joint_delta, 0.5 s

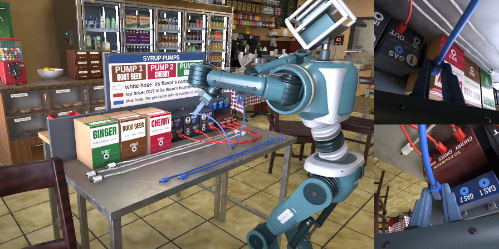R joints 110 32 -116 99 -111 75 -81, 571 -191 997, 51 -26 -82, 46 89 1, 16. L joints 102 44 -103 114 -119 90 -76, 509 222 998, 49 30 -82, -53 85 -1, 16. Torso joints 389. Base. Camera -480 1197 1326, 71 -65 -27, -68 -74 2

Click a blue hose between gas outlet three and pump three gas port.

R490553501457501394307484 L474322526371503439416484 B500500500
